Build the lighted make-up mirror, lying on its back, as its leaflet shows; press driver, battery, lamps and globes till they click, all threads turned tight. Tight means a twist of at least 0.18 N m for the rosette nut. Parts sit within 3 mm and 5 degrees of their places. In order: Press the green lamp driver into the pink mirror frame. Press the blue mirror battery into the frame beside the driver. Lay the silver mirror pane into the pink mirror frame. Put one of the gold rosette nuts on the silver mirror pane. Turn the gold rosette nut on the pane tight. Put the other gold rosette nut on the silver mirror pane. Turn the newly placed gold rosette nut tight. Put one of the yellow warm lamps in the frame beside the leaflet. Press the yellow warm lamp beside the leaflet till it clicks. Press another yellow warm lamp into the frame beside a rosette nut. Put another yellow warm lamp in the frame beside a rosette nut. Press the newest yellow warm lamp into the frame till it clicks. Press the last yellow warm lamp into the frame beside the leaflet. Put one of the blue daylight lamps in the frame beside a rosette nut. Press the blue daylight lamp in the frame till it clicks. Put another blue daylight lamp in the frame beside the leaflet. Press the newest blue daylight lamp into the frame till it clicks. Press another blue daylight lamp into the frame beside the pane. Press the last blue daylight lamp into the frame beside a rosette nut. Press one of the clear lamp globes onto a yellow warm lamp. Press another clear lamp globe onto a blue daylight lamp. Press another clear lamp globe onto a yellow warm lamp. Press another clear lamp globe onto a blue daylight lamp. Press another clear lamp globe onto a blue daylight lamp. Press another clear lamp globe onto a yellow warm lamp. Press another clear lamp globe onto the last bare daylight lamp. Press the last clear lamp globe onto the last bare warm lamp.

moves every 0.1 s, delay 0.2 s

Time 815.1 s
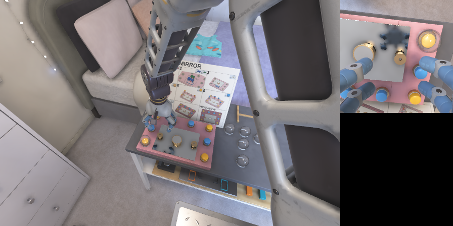C550 R490629341499600500401499513058t518463646i518537646m482537647r482463646e520490294

R561500512500479499500
R561500513500478499500
R561501513500478499500
R560501512500479499500
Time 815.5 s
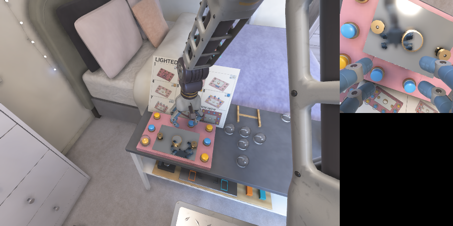C550 R520628348500600500402500481058t518463646i518537646m482537647r482463647e535487297

R560502512500480500500
R560504512500481500500
R559510512500483499500
R556517511500485499500
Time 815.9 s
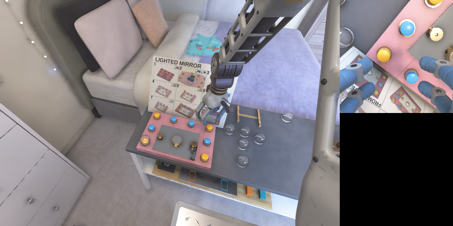C550 R546629353499600500413499452058t518463646i518537646m482537647r482463647e549488301

R549529510500488499500
R539537508501492499500
R523537504501496499500
R510529501
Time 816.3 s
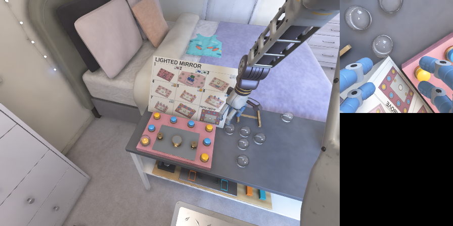C550 R569636358499600499426499433058t518463646i518537646m482537647r482463647e563495308

R502515501
R501505501500500500500
R500500500
hold
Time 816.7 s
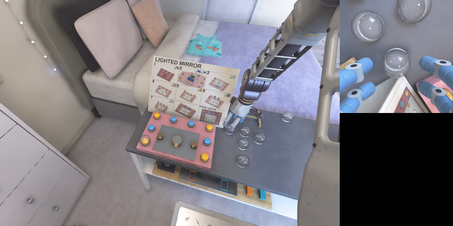C550 R576648360500600500428500431058t518463646i518537646m482537647r482463647e568504314

R499502500t500501500i500498500m500498500r500502500
R499513500t500505500i500495500m500495500r500505500
R499524499t500508500i500492500m500491500r500508500
R499526499t500511500i500490500m500489500r500511500
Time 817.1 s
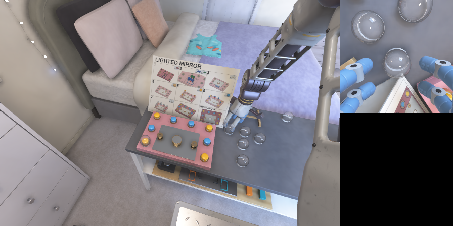C550 R576649360500600500428500430057t518463646i518537646m482537647r482463647e568504315

R499519500t500511500i500489500m500489500r500511500
R500510500t500509498i500486497m500486496r500514497
Rt500500501i500500501m500499500r500501500
Rt500505499i500493498m500491498r500508498
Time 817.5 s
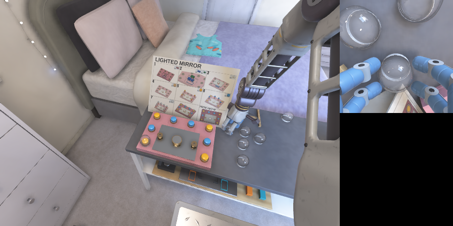C550 R575658360500600500428500430036t518475646i518526646m482526647r482474647e569511320

Rt500519493i500475490m500473490r500527490
Rt500525489i500466484m500465484r500534484
R499499500t500520492i500472488m500470487r500529487
R499489500t499517494i500476491m500474489r500525490
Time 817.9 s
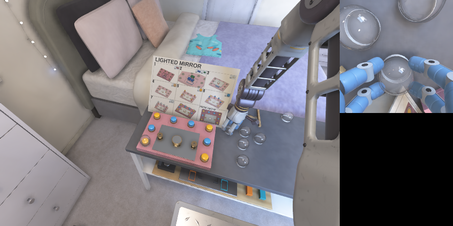C550 R575659360500600500428500430030t518477646i518523646m482523646r482477646e569511320

R497476500t499515494i500478491m500476490r500523491
R488462501t499514495i500479492m500478491r500522492
R477456502i500480493m500479492r500521493
R461462504t499513495i500481493r500520492
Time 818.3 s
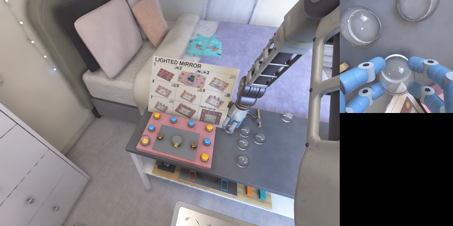C550 R575654360500600500428500431026t519479646i518521645m482521646r482478646e568508318

R449475504t499514495i500480493r500521492
R442488505m500478492r500522492
R440497505
R440507505t499515495i500478492m500477491r500523491
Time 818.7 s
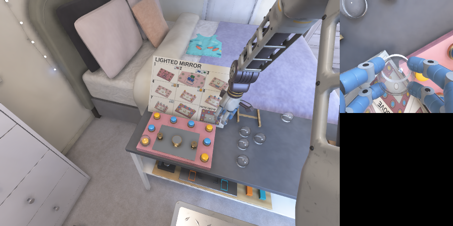C550 R559639361500600500428500431027t519479646i518521646m482521646r482478646e557497310

R445512504i500479492r500522491
R458514504t499514495m500478492r500521492
R472514502i500481493m500479492
R487509501t500513495m500480492r500520492
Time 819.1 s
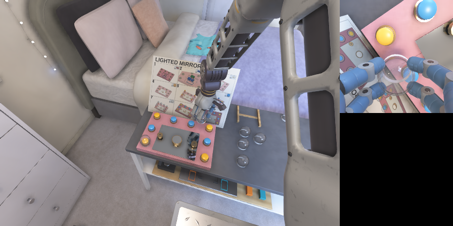C550 R537640362500600500428500431027t519479646i518521646m482521646r482478646e542499311

R496503500i500482494r500519493
hold
hold
R499503501
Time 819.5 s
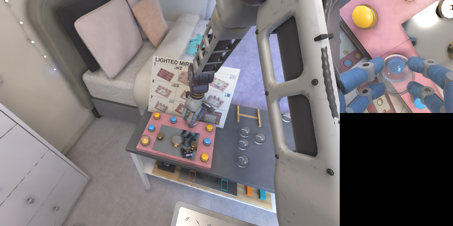C550 R527644363500600500428500430027t519479646i518521646m482521646r482478646e537502313

R498507502
R499511502
R500514500
R500514500
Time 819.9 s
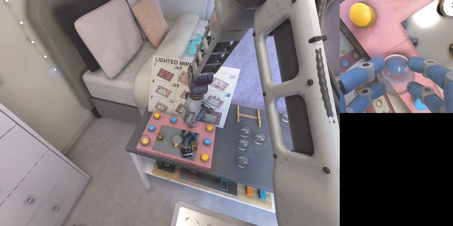C550 R526646363500600500428500431027t519479646i518521646m482521646r482478646e537503314

R500511500
R500506500
hold
hold
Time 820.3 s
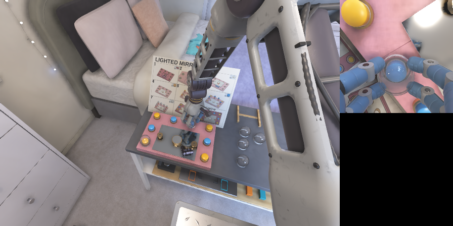C550 R526651363500600500428500431027t519479646i518521646m482521646r482478646e536507317

R500500500
R500501500
R500505500
R500508499t499513496i501482494m501481493r501519493
R500512499i501481494m501480493r501520493
R500515499t499514495i500479492m500478492r500521492
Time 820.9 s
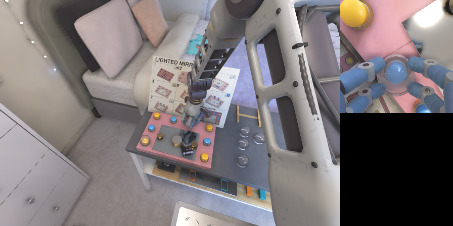C550 R526652363500600500428500430027t519479646i518522646m482521646r482478646e536508318

R500515499i500478492m500477491r500522492
Rt499515495i500477492m500476491r500523492
Rt499518494i500474490m500473489r500526490
Rt499520492i500471488m500470487r500529488
R500512499t499515494i500478491m500477491r500523491
R500507499t500505498i500492498m500492498r500508498
R500501500t500499500i500500501m500500501r500500501
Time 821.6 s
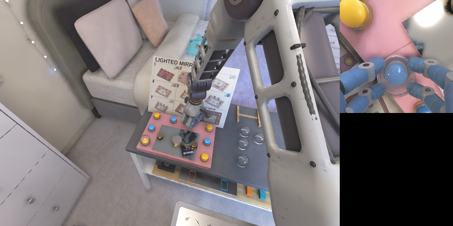C550 R526653364500600500428500431026t519479645i518521645m482521645r482479645e536508319

R500499500i500500501m500501500r500499500
R500498500t500499500i500501500
Rm500500499r500500499
R500496500t500498500i500502499m500502500r500498500
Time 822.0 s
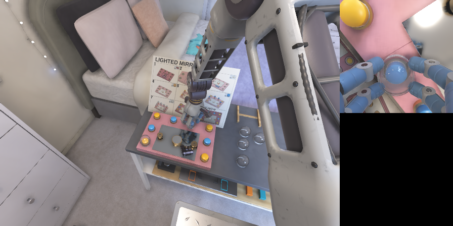C550 R526652363500600500428500431030t519477646i518523646m482523646r482476646e536508318

R502486500t499493500i500507500m500507500r500493500
R506474499t499487501i500513501m500513501r500488501
R520466497500501500500t499488501i500512501m500513501r500488501
R537464496500502500500t500493501i500507501m500508501r500493501
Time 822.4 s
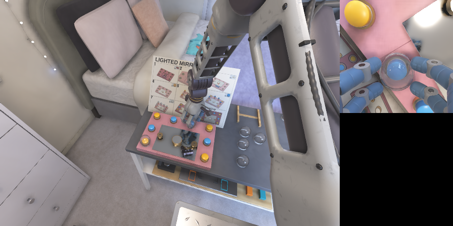C550 R527648363500600500428500430039t519472646i518527645m482527646r482472646e536506316

R551472495500503500500t500498500m500503500
R559484493500504500500
R564493493499505500500
R565499492499506499500
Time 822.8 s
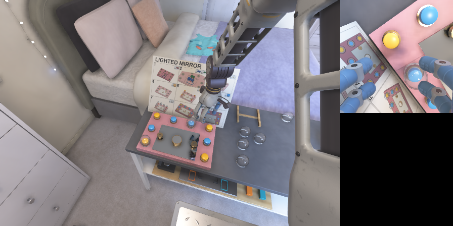C550 R544635362500600501426500433058t519463647i518537647m482537647r482463647e546496309

R565505493500506499500
R563511493500506499500
R559520493500505500500
R552527494500503500500
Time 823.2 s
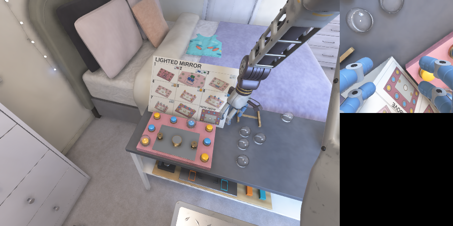C550 R568635359500600500421500439058t519463646i518537647m482537647r482463647e562494307

R539528495500502499500
R524524497
R511514499
hold
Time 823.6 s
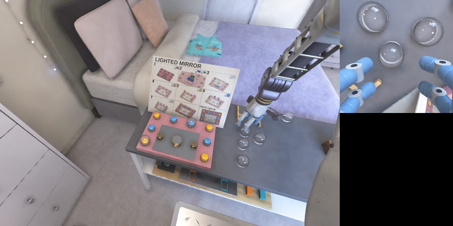C550 R592646356499600500418499443058t519463646i518537647m482537647r482463647e577502310

hold
hold
R500514499500505500500t500502500i500498500m500498500r500502500
R501526498500509500500t500505500i500495500m500495500r500505500
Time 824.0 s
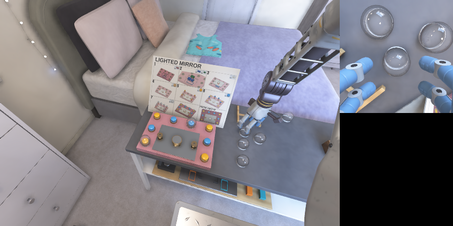C550 R593648356500600500418500443058t519463646i518537647m482537647r482463647e579504312

R501527498500507500500t500508500i500491500m500491500r500509500
R500518499t500510500i500489500m500489500r500511500
R499510500t500511500i500489500m500489500r500511500
Rt500510497i500486496m500486496r500514496
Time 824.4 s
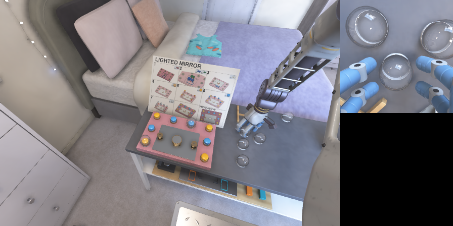C550 R594656356500600500413500451049t519468647i518532647m482533647r482467647e581510316

R500500500t500501500i500499500m500499500r500501500
Rt500506499i500491498m500491498r500510498
Rt500516495i500477492m500477492r500524491
R500498500t500528488i500461480m500461481r500540480
R498486500t500529486i500460477m500460478r500541477
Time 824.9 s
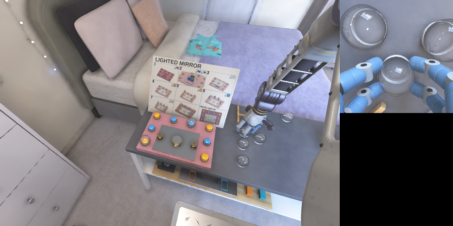C550 R593659356500600500413500451031t519477646i518523646m482524646r482476647e581512317

R494473501t499524490i500465483m500466484r500535483
R481462501t499519492i500471487m500471488r500530487
R465460501500499500500t499516493i500474489m500475490r500526489
R448470502500497500500t499515495i500477491m500477492r500524491
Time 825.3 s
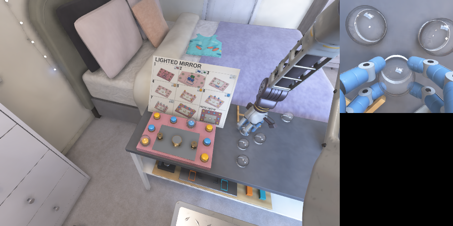C550 R592653356500600500413500451026t519479646i518521646m482522646r482478646e579507314

R437486503499496500500t499514495i500478492m500479492r500522491
R433498503499495500500i500479492
R435503502500496501500t499514495m500480492r500521492
R448508502500497501500t499513495i500480492
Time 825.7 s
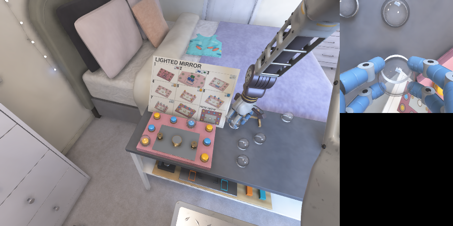C550 R572641356501600500415500448027t519479646i518522646m482522646r482478646e565497309

R464509501
R482507501
R494502500
Rt500514495i500479492m500479492r500522491
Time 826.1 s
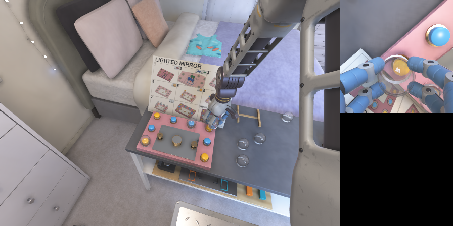C550 R550644357501600500417500444027t519478646i518522646m482522646r482478646e551499311

hold
R501502500
R500511501
R500519501
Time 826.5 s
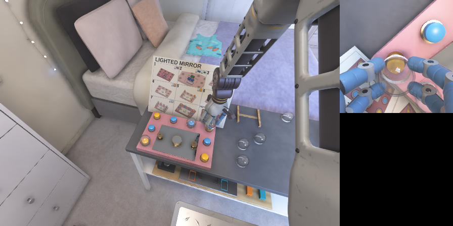C550 R548644357500600500417500444027t519478646i518522646m482522646r482478646e550499312

R500519501
R501513500
R500507500
R500502500
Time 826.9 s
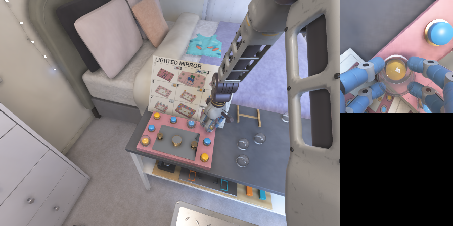C550 R548650357500600500417500444027t519478646i518522646m482522646r482478646e550503316

hold
hold
R500504500
R500508499
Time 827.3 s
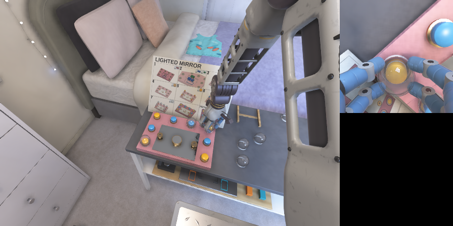C550 R548652357500600500417500444027t519478646i518522646m482522646r482478646e550505317

R500512499
R500515498t499516494i500476491m500476491r500524491
R500515498t499518493i500472489m500473489r500528489
Rt499521491i500468486m500469486r500532486
